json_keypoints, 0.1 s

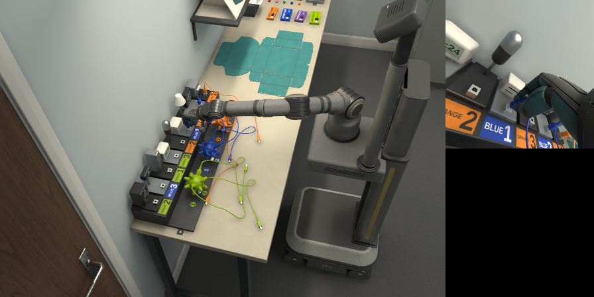R 688 145 121, 26 -5 -97, 92 -28 26, 0, tips 6 34 102, 13 50 107, 5 38 53. Base. Camera 105 1312 1491, 23 -60 -77, -96 -27 -7
{"arm": {"points": [657.2, 151.2, 236.8, 678.6, 147.8, 118.3, 697.1, 142.2, 123.5], "thumb": [6.0, 33.5, 102.4], "index": [13.3, 49.9, 106.6], "middle": [5.2, 37.6, 52.8]}, "base": [0.0, 0.0, 0.000]}

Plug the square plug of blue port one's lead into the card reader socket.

{"arm": {"points": [658.6, 153.1, 229.1, 679.4, 150.3, 110.5, 697.7, 144.2, 115.5], "thumb": [14.8, 52.9, 94.6], "index": [18.2, 22.6, 93.9], "middle": [5.1, 37.5, 53.5]}}
